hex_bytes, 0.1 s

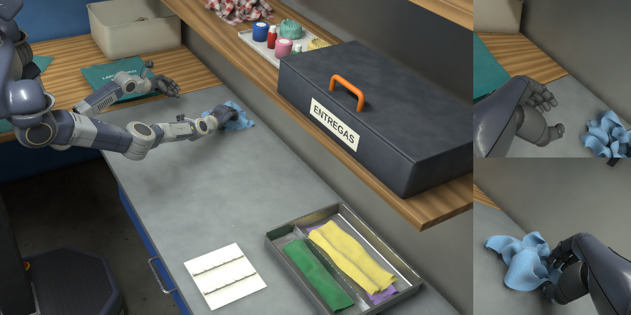R -1 1099 1631, 32 79 53, 41 -62 67, 30, tips 15 24 124, 21 69 125, 4 70 126, -12 70 122, -28 72 109. L -197 1030 1725, 82 57 5, 6 0 -100, 30, tips 15 -24 124, 21 -69 125, 4 -69 125, -12 -70 121, -27 -72 109. Base. Camera 1126, 2 62 79, 100 -4 0

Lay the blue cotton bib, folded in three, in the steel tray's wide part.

8048087E7778807803AB9800800800800800800800800800800800800800800800800800800800800800AE1800800800800800800800800800800800800800800800800800800
